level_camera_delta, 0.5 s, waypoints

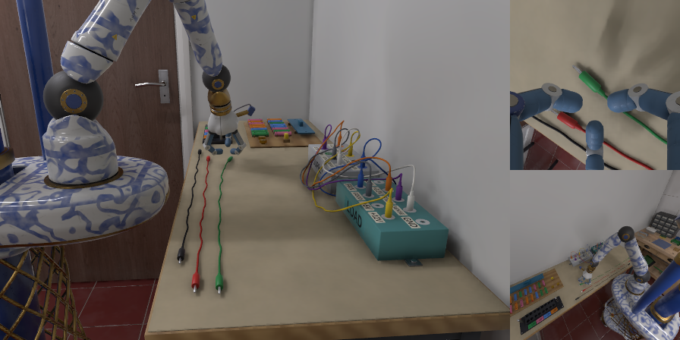R -84 325 1189, 7 90 42, -7 43 -90, 27, tips 0 -22 132, 19 11 132, -19 11 133. Base. Camera 1215, 0 31 95, 100 0 0

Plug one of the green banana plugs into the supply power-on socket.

R501504493515513501501t500500500i500500500m500500500 B500500500
